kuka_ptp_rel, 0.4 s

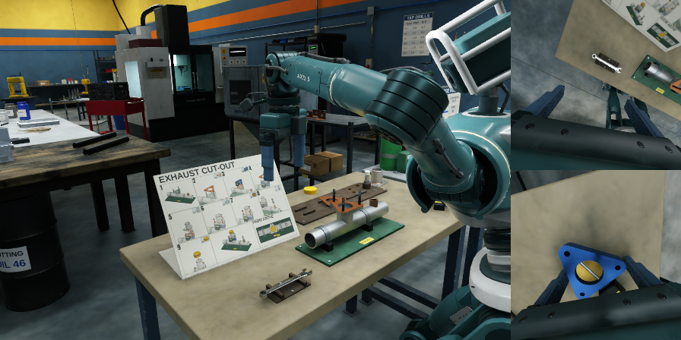R joints 105 126 -119 122 -106 81 -75, 188 -506 8, 0 1 -100, -97 25 0, 98. L joints -5 121 26 106 126 -98 27, 352 370 335, 0 0 -100, 0 -100 0, 110. Torso joints 377. Base. Camera -58 1002 554, 59 -76 -28, -80 -60 -4

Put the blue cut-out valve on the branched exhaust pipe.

R: PTP_REL {A1 0.02, A2 0.26, A3 1.73, A4 0.70, A5 0.80, A6 1.61, A7 0.06}
R: GRIP(91.6)
L: PTP_REL {A1 0.07, A2 -0.10, A3 -0.06, A4 0.00, A5 -0.05, A6 -0.04, A7 -0.04}
